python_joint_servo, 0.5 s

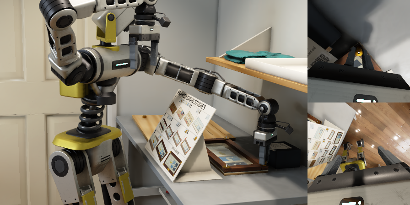R joints 147 43 -106 113 -44 97 -113, 304 -157 435, 0 0 -100, 0 -100 0, 110. L joints 70 25 -77 41 -105 80 8, 590 274 47, 0 0 -100, -12 -99 0, 21. Torso joints 450. Base. Camera 1039 -1373 600, -49 85 -20, 86 50 3
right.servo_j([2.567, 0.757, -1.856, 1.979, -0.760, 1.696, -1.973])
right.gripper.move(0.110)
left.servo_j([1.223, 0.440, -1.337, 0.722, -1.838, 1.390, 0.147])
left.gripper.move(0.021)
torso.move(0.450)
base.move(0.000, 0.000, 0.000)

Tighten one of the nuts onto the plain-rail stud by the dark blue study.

right.servo_j([2.568, 0.758, -1.856, 1.980, -0.760, 1.696, -1.973])
left.servo_j([1.241, 0.445, -1.385, 0.724, -1.793, 1.375, -0.900])
left.gripper.move(0.012)
